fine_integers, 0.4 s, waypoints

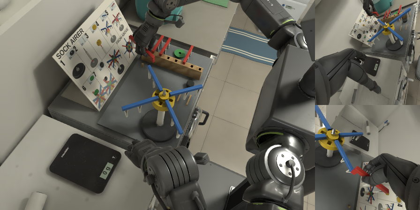R 535 -88 282, 0 -19 -98, 39 90 -17, 7, tips 12 28 104, 20 48 106, 5 49 105, -9 35 47, -18 35 43. L 337 305 344, -6 5 -100, -82 57 8, 81, tips 13 10 103, 18 -89 104, 3 -90 105, -11 -90 102, -24 -88 86. Base. Camera 264 512 939, 18 -52 -83, -91 -42 7
53481,-8805,28238,6145,30291,-2853,728,1210,2838,10422,2022,4793,10579,462,4859,10513,-867,3493,4749,-1819,3487,4297,33706,30534,34358,14365,-27547,-1213,8060,1263,1041,10328,1772,-8909,10423,335,-8958,10524,-1053,-9010,10210,-2366,-8789,8573,0,0,0

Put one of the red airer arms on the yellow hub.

47444,2415,28533,-53,30162,-3444,0,1390,4159,9972,1855,3989,10294,442,4269,10227,-867,3593,4649,-1764,3409,4357,33694,30577,34347,14366,-27548,-1204,8060,1263,1035,10330,1774,-8904,10425,334,-8954,10525,-1055,-9011,10210,-2367,-8788,8574,-7,4,-3
